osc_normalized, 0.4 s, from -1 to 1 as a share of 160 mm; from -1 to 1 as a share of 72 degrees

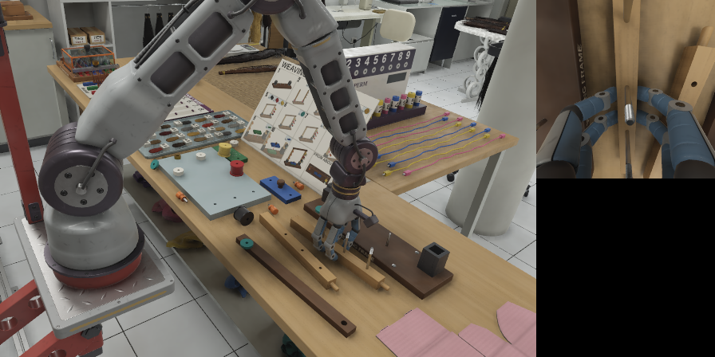R 739 -169 20, 0 0 -100, -100 -9 0, 17, tips 19 -14 146, 18 18 146, -18 18 146, -18 -15 145. Base. Camera 119 -678 648, 54 67 -51, 81 -59 8

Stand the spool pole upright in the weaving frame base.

[0.011, -0.014, 0.298, -0.013, -0.025, 0.021, 0.97, 0.000, 0.000, 0.000, 0.000, 0.000, 0.000, 0.000, 0.000, 0.000, 0.000, 0.000, 0.000, 0.000, 0.000, 0.000]
